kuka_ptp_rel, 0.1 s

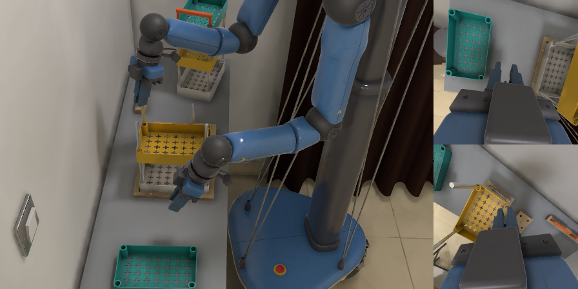R joints -25 21 99 3 -104 -10, 549 10 274, 23 16 -96, 58 -82 0, 9. L joints 18 -7 109 13 -77 -27, 478 298 152, 46 -7 -89, -15 -99 0, 22. Torso joints 781. Base. Camera 532 1216 1264, -12 -71 -70, -99 14 3

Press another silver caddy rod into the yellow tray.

R: PTP_REL {A1 -0.01, A2 -0.10, A3 -0.20, A4 -0.01, A5 0.30, A6 -0.01}
R: GRIP(0.0)
